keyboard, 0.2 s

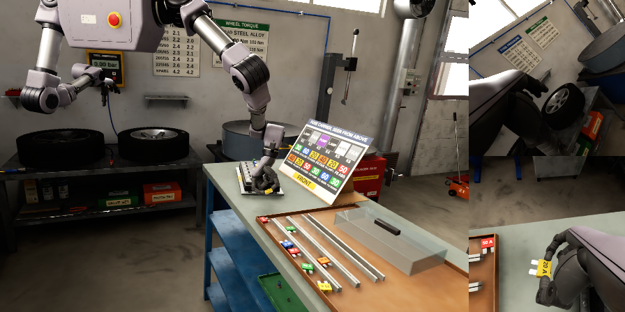R 156 456 1038, 41 80 -43, -84 52 16, 14, tips 15 26 108, 22 64 110, 5 45 63, -12 43 56, -28 40 51. L -618 198 1541, 1 88 48, -25 46 -85, 96, tips 15 12 123, 26 -105 124, 5 -106 125, -16 -106 122, -40 -102 103. Base. Camera 508, 2 29 96, 100 -5 0

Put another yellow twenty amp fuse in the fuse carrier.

R> a1 r6 w4 i3 e3 l7 x14 thumb 0 1 -1
